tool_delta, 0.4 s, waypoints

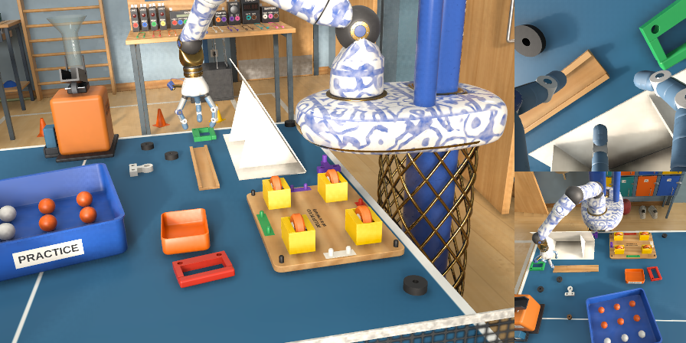R -209 474 1624, 2 100 0, 83 -2 56, 78, tips 0 -47 147, 41 24 147, -41 23 147. Base. Camera 566, -2 37 93, 100 5 0

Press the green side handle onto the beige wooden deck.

R628558519502501547501t500500500i500500500m500501500 B500500500
